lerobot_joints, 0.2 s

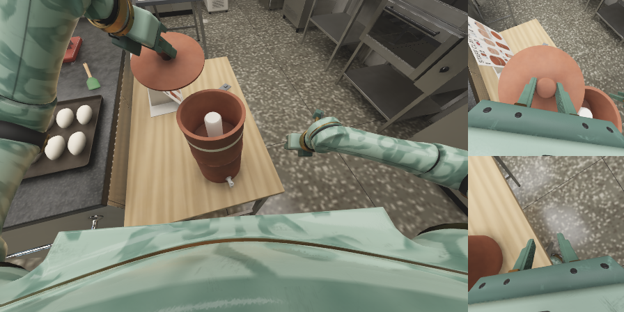R joints 42 59 -69 125 59 -89 101, 406 -256 143, 42 -2 -91, -12 -99 -4, 44. L joints 69 32 -42 115 95 -122 69, 528 137 442, 62 -24 -75, -48 -87 -12, 37. Torso joints 430. Base. Camera 104 -5 649, 48 -3 -88, -7 -100 0
{"right_j1.pos": 42.4, "right_j2.pos": 58.9, "right_j3.pos": -68.7, "right_j4.pos": 125.1, "right_j5.pos": 59.2, "right_j6.pos": -89.4, "right_j7.pos": 100.7, "right_grip.pos": 40, "left_j1.pos": 69.1, "left_j2.pos": 32.1, "left_j3.pos": -41.5, "left_j4.pos": 115.2, "left_j5.pos": 94.6, "left_j6.pos": -122.3, "left_j7.pos": 69.1, "left_grip.pos": 34, "t1.pos": 430.0, "forward.pos": 0.0, "left.pos": 0.0, "turn_left.pos": 0.0}

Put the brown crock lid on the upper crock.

{"right_j1.pos": 42.4, "right_j2.pos": 59.0, "right_j3.pos": -68.7, "right_j4.pos": 125.2, "right_j5.pos": 59.1, "right_j6.pos": -89.3, "right_j7.pos": 100.7, "right_grip.pos": 40, "left_j1.pos": 75.2, "left_j2.pos": 29.1, "left_j3.pos": -46.7, "left_j4.pos": 118.3, "left_j5.pos": 101.3, "left_j6.pos": -126.7, "left_j7.pos": 77.8, "left_grip.pos": 25, "t1.pos": 430.2, "forward.pos": 0.0, "left.pos": 0.0, "turn_left.pos": 0.0}
